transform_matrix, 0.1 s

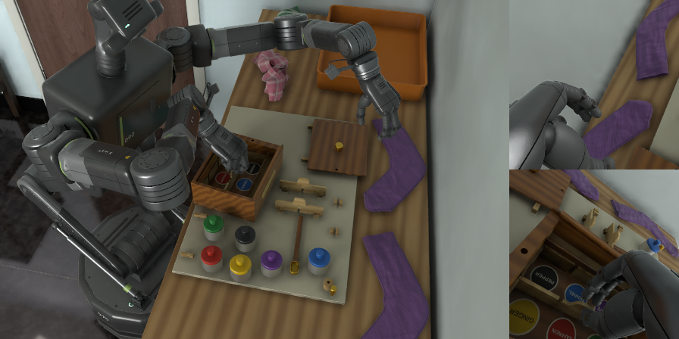R 344 79 82, 2 1 -100, 99 15 2, 9, tips 15 34 124, 24 58 126, 6 58 125, -10 42 57, -22 41 52. L 628 286 197, 0 0 -100, -97 26 0, 53, tips 15 -12 124, 24 -77 125, 6 -82 125, -10 -40 66, -21 -39 60. Camera 867 -646 1074, -35 56 -75, 85 53 0
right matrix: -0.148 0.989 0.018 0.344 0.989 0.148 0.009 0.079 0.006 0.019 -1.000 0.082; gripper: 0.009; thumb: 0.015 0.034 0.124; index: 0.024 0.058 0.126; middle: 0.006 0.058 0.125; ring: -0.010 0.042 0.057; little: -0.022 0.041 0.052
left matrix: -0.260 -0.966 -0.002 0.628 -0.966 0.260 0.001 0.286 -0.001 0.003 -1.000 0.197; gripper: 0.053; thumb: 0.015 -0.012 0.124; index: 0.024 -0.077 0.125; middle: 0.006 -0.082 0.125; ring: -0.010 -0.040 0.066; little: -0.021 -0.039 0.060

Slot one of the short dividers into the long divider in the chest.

right matrix: -0.148 0.989 0.018 0.348 0.989 0.148 0.008 0.074 0.005 0.019 -1.000 0.112; gripper: 0.017; thumb: 0.015 0.031 0.124; index: 0.023 0.063 0.126; middle: 0.006 0.062 0.126; ring: -0.010 0.040 0.064; little: -0.021 0.039 0.057
left matrix: -0.376 -0.927 -0.003 0.614 -0.927 0.376 0.000 0.269 0.001 0.003 -1.000 0.187; gripper: 0.034; thumb: 0.015 -0.022 0.124; index: 0.024 -0.065 0.125; middle: 0.006 -0.070 0.125; ring: -0.009 -0.041 0.067
